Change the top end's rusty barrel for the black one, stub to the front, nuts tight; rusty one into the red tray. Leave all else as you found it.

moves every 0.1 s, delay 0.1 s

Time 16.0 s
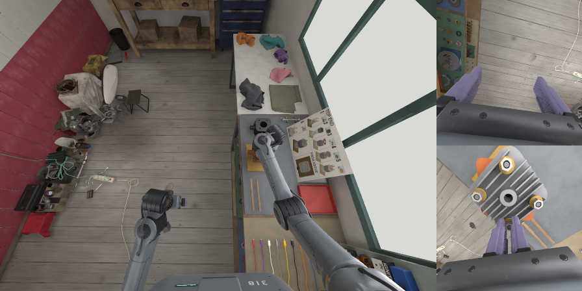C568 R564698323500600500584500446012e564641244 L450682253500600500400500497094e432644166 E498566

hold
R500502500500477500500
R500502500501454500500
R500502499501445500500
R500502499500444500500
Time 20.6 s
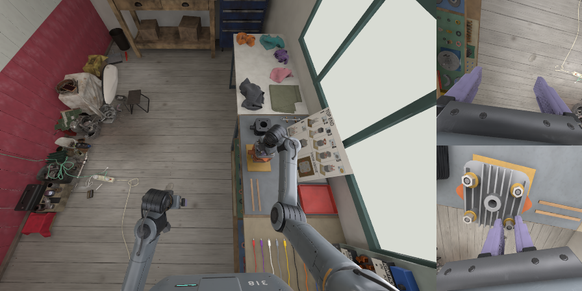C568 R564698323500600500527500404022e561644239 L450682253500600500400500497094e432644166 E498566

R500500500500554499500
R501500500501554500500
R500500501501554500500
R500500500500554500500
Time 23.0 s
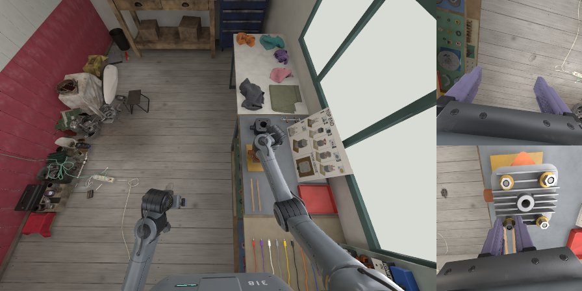C568 R564698323500600500600500501022e564642243 L450682253500600500400500497094e432644166 E498566

R500500501500534500500
R500500500500516500500
hold
R500500500500501500500
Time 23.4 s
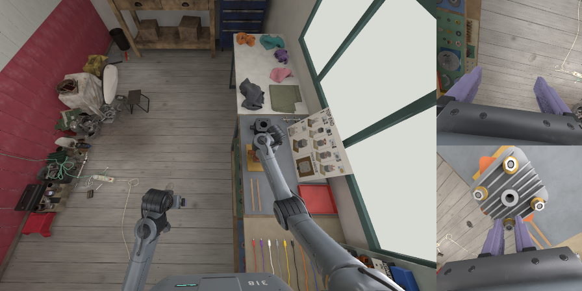C568 R564698323500600500587500450022e564641244 L450682253500600500400500497094e432644166 E498566

hold
hold
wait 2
R500500500500477500500
R500500500499453500500
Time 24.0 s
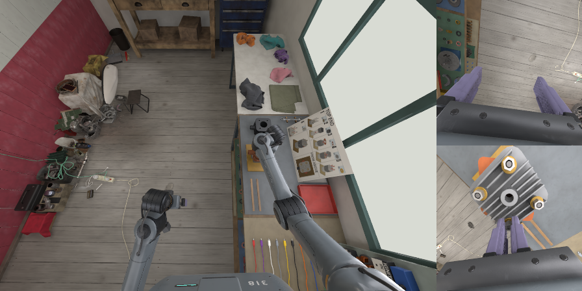C568 R564698323500600500586500449012e564641244 L450682253500600500400500497094e432644166 E498566

R500500500500445500500
R500500500500445500500
R500500500500445500500
R500500500500445500500
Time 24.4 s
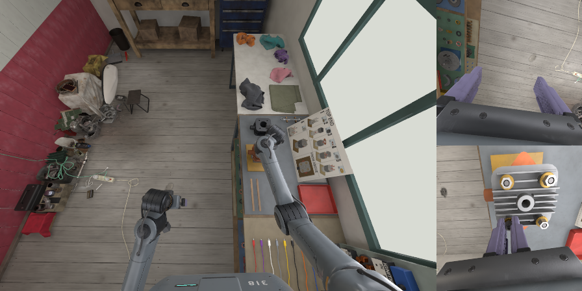C568 R564698323500600500597500522012e565644239 L450682253500600500400500497094e432644166 E498566

R500500500500445500500
R500500500500445500500
R500500500500446500500
R500500500500446500500
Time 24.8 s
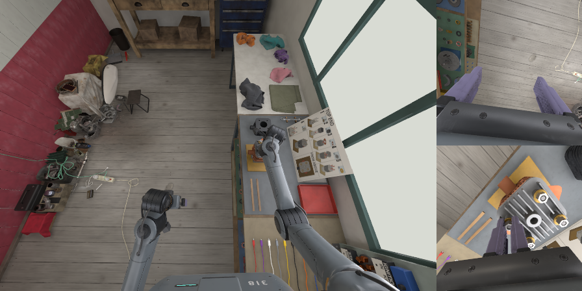C568 R564698323500600500548500588012e564645235 L450682253500600500400500497094e432644166 E498566

R500500500500446500500
R500500500500445500500
R500500500500445500500
R500500500500446500500
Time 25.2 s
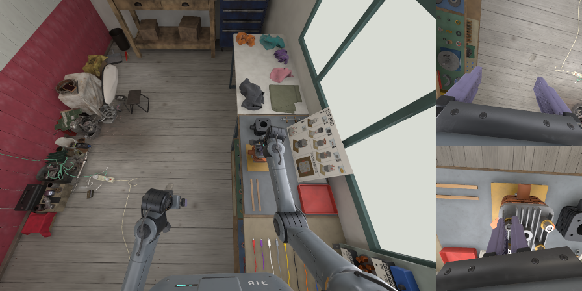C568 R564698323500600500468500595012e564646233 L450682253500600500400500497094e432644166 E498566

R500500500500446500500
R500500500500446500500
R500500500500445500500
R500500500500445500500
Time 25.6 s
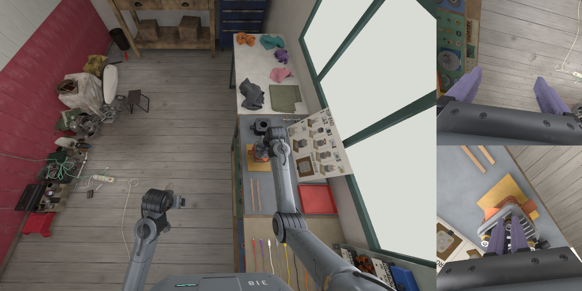C568 R564698323500600500408500540012e563646232 L450682253500600500400500497094e432644166 E498566

R500500500499446500500
R500500500499446500500
R500500500500445500500e499495511
R500500500500445500500
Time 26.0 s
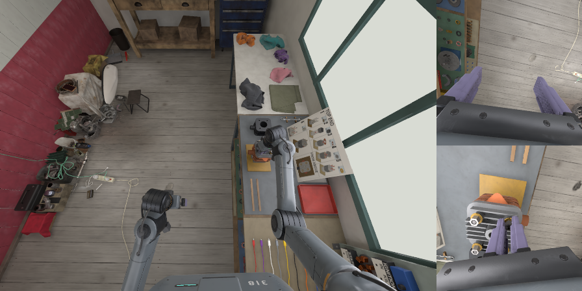C568 R564698323500600500409500458012e562646234 L450682253500600500400500497094e432644166 E498566

R500500500500446500500
R500500500500446500500
R500500500500446500500
R500500500500446500500
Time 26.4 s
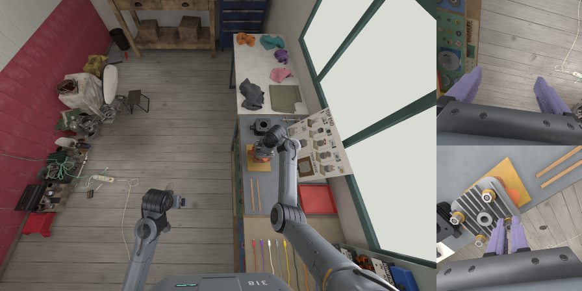C568 R564698323500600500470500405012e561644239 L450683253500600500400500497094e432644166 E498566

R500500500500445499500e501497508
R500500500500445499500e501499502
R500500500500446500500e501500500
R500500500500449500510e500500499
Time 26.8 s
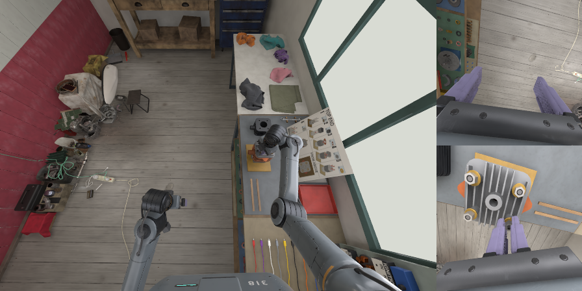C568 R564697323500600500551500414012e562642243 L450682253500600500400500497094e432644166 E498566

R500500500500466500500
R500500500500484500500
R500500500500494500500
hold
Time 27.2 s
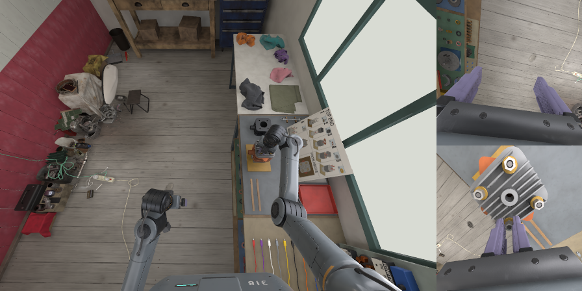C568 R564698323500600500587500451022e562642243 L450682253500600500400500497094e432644166 E498566

hold
hold
hold
R500500500500523500500
R500500500500547500500
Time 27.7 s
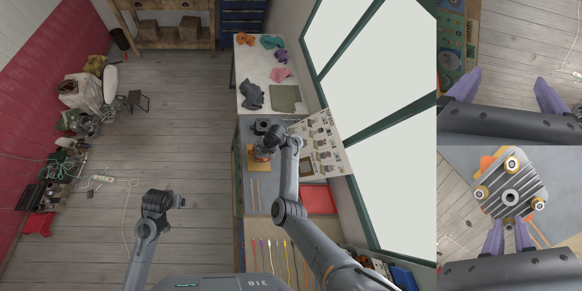C568 R564697323500600500586500449022e562642243 L450682253500600500400500497094e432644166 E498566

R499500499500554500500
R499500500500554500500
R500500500500554500500
R501500500500554500500
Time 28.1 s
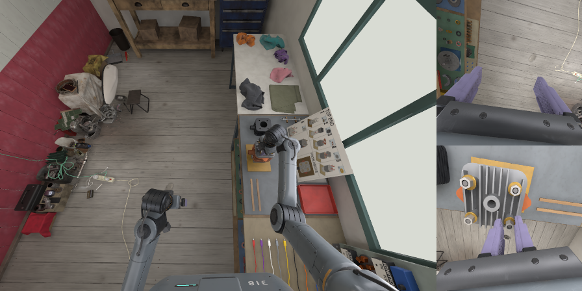C568 R564697323500600500521500402022e561644238 L450682253500600500400500497094e432644166 E498566

R500500500500554500500
R500501500500554499500
R500500500500554499500
R500500500500555500500
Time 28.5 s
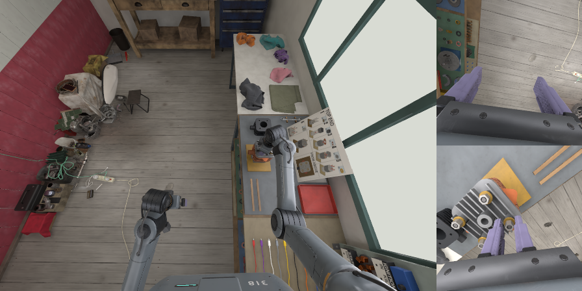C568 R564698323500600500442500419022e561646235 L450682253500600500400500497094e432644166 E498566

R500500500501554500500
R500500500500554500500
R500500500500554500500
R500500500500554500500
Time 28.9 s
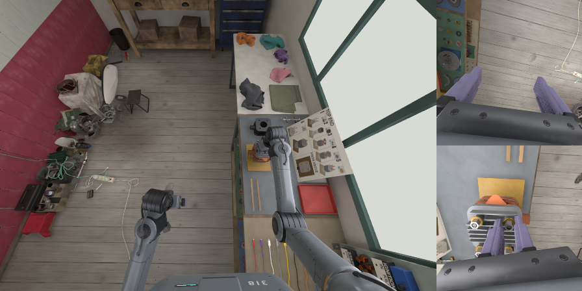C568 R564698323500600500401500488022e562646233 L450682253500600500400500497094e432644166 E498566

R500500500500554500500
R500500500500554499500
R500500500500554499500
R500500500500554500500
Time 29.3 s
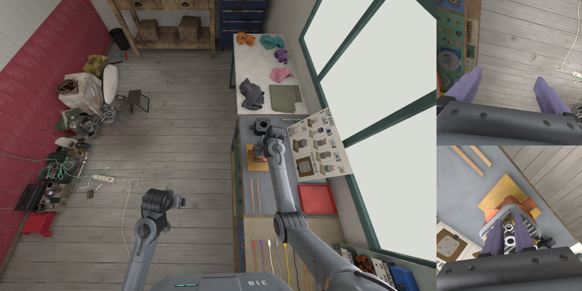C568 R564698323500600500424500565022e564646233 L450682253500600500400500497094e432644166 E498566

R500500500500554500500
R500500501500554500500
R500500500500554500500
R500500500500554500500
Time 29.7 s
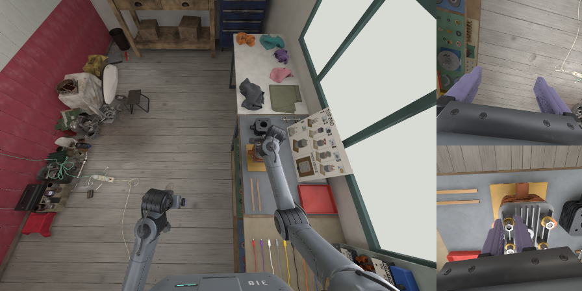C568 R564698323500600500497500600022e564645235 L450682253500600500400500497094e432644166 E498566

R500500500500554500500
R500500500500554500500
R500500500500554500500
R500499500500554500500
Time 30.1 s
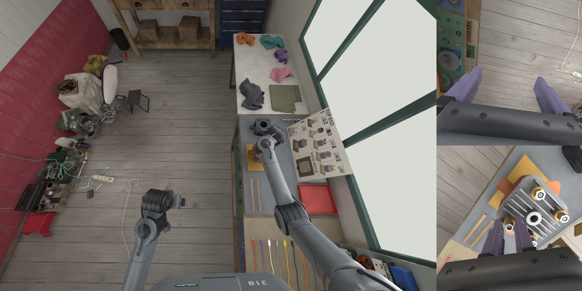C568 R564698323500600500572500569022e564643240 L450682253500600500400500497094e432644166 E498566

R500500500499554500500e500496507
R501500500499554500500e501499501
R500500500500554500500e501500500
R500500500500551499478
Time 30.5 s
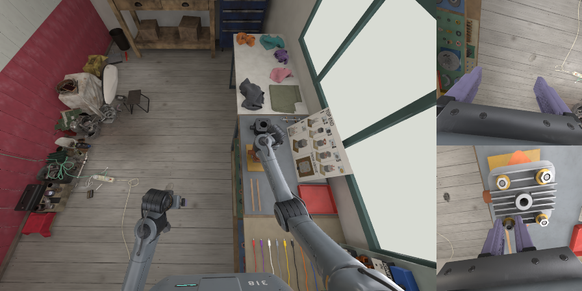C568 R564698323500600500600500494022e564642243 L450683253500600500400500497094e432644166 E498566

R500500500500535500500e500498504
R500500501500516500500
R500501499500505500500
hold
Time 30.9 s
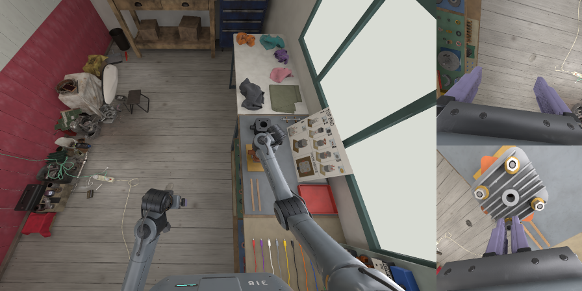C568 R564697323500600500588500452013e564641244 L450682253500600500400500497094e432644166 E498566

hold
hold
hold
R500500500500477500500
R500500500500454500500
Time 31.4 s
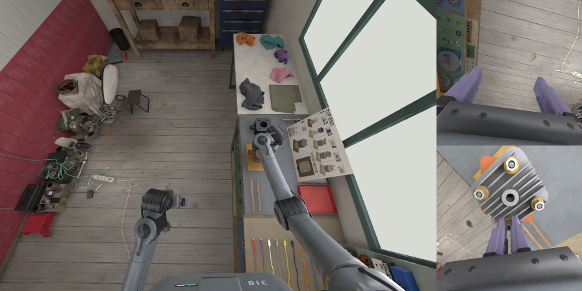C568 R564697323500600500590500456012e564641244 L450682253500600500400500497094e432644166 E498566

R500500500500447500500
R500500500500446500500
R500500500500445500500
R500500500500445500500
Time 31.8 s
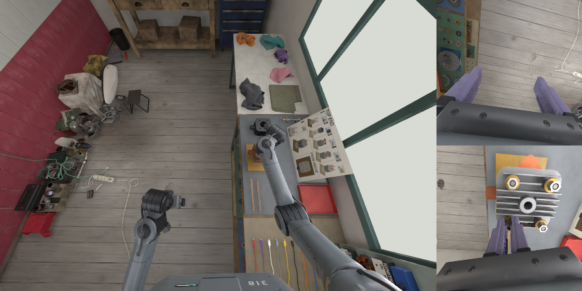C568 R564697323500600500594500534012e565644239 L450682253500600500400500497094e432644166 E498566

R500500500500446500500
R500499500500446500500
R500499500500446500500
R500499500500447500500
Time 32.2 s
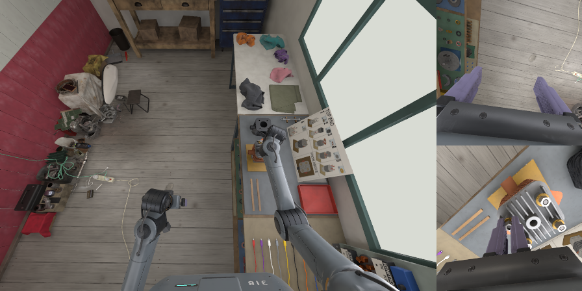C568 R564697323500600500538500592012e565645235 L450682253500600500400500497094e432644166 E498566

R501499500500447500500
R501499500500447500500
R501499500500446500500
R500499500500446500500
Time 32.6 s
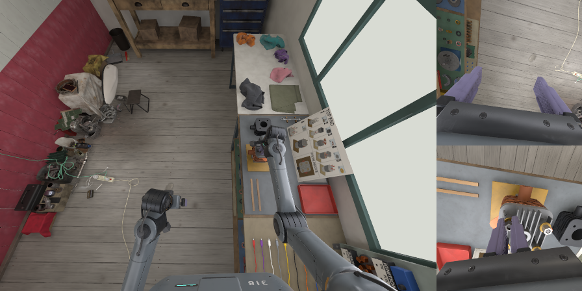C568 R564697323500600500459500591012e564646233 L450682253500600500400500497094e432644166 E498566

R500499500500447500500
R500499501500447500500
R500499501500447500500
R500499501500446500500
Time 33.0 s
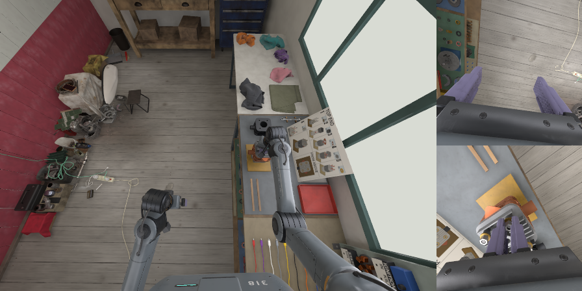C568 R564697323500600500405500532012e562646233 L450682253500600500400500497094e432644166 E498566

R500498501500446500500
R500498501500447500500
R500498501500447500500e497495510
R500498501500446500500
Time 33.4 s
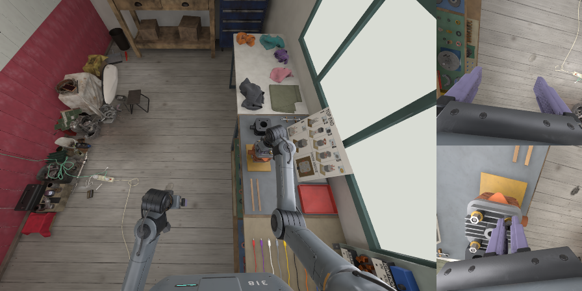C568 R564697323500600500412500453012e561646234 L450682253500600500400500497094e432644166 E498566

R500498501500446500500
R500498501500447500500
R500498500500447500500
R500498500500446500500
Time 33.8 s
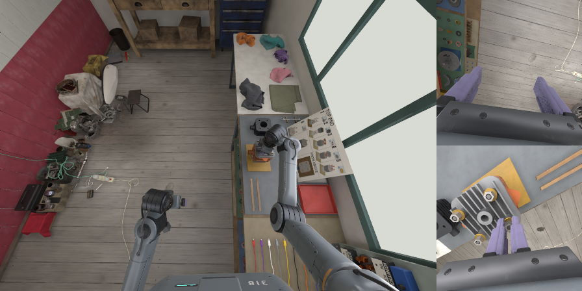C568 R564697323500600500474500403012e561644239 L450683253500600500400500497094e432644166 E498566

R499498500500446500500
R499498500500447500500e499497505
R499498500500447500500e498500499
R500497500500446500500e497501499
